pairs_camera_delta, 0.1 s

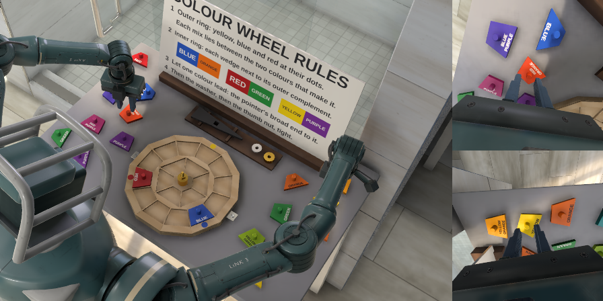R 275 114 1557, -5 55 83, -42 75 -52, 27. L -283 -128 1693, -5 55 83, 96 24 -10, 27. Base. Camera 1401, 4 -55 -83

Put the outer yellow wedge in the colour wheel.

R: position x=-1 y=-1 z=+0 rotation rx=+0.1 ry=+0.3 rz=-0.2 | L: position x=+0 y=+0 z=+0 | base forward=+0 left=+0 turn_left=+0.0
